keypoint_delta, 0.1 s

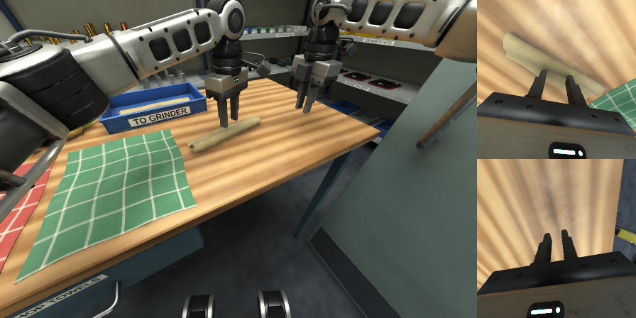R 190 205 445, 0 100 0, 45 0 -89, 21. L -26 222 401, 0 100 0, -55 0 -84, 38. Base. Head -3 43. Camera 1120, 0 68 73, 100 0 0

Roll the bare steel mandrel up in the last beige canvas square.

R500500500 L508501489501500499499500501 B500500500 E501500
